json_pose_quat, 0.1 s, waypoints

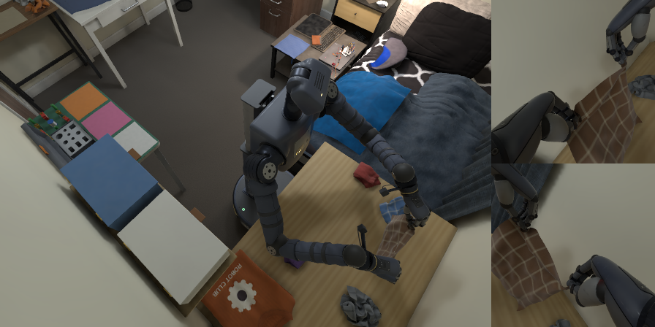R 641 -203 257, 31 14 -94, 85 39 34, 0, tips 14 52 119, 21 55 125, 4 54 124, -13 51 122, -27 53 109. L 642 10 254, 31 -14 -94, -85 40 -34, 0, tips 17 -52 120, 18 -58 126, 3 -52 124, -13 -49 121, -27 -51 109. Base. Camera 301 -566 1310, -29 33 -90, 79 62 -3
{"right": {"position": [0.641, -0.203, 0.257], "rotation": [0.095, 0.532, 0.828, 0.146], "gripper": 0.000, "thumb": [0.014, 0.052, 0.119], "index": [0.021, 0.055, 0.125], "middle": [0.004, 0.054, 0.124], "ring": [-0.013, 0.051, 0.122], "little": [-0.027, 0.053, 0.109]}, "left": {"position": [0.642, 0.010, 0.254], "rotation": [0.095, -0.527, 0.832, -0.143], "gripper": 0.000, "thumb": [0.017, -0.052, 0.120], "index": [0.018, -0.058, 0.126], "middle": [0.003, -0.052, 0.124], "ring": [-0.013, -0.049, 0.121], "little": [-0.027, -0.051, 0.109]}, "base": [0.000, 0.000, 0.000]}

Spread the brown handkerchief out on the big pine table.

{"right": {"thumb": [0.019, 0.069, 0.110], "index": [0.020, 0.039, 0.118], "middle": [0.005, 0.047, 0.121]}, "left": {"position": [0.643, 0.010, 0.256], "thumb": [0.019, -0.071, 0.109], "index": [0.020, -0.036, 0.117], "middle": [0.004, -0.046, 0.121]}}
